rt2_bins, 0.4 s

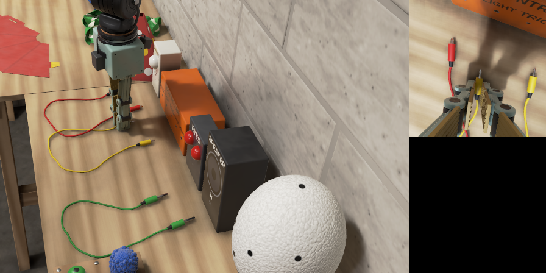R 698 602 23, 3 1 -100, 20 -98 0, 11. Camera 464 -554 912, 29 73 -62, 95 -31 9

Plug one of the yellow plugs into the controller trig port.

0 132 126 140 128 128 123 255
